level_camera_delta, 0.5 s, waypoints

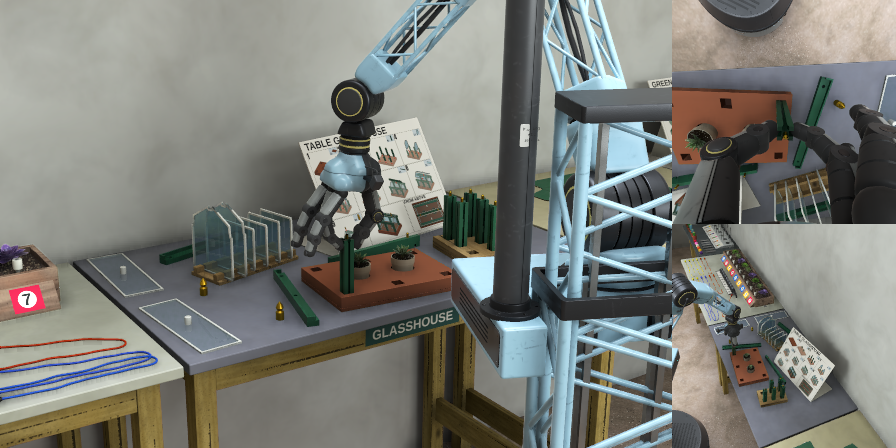R 19 649 1922, -7 100 -3, -89 -8 -44, 13, tips 0 -19 175, 30 94 177, 0 18 177, -30 95 176. Base. Camera 792, 0 31 95, 100 1 0

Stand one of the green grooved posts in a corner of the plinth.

R501523500500500500487t500530485i500500500m500452470r500500500
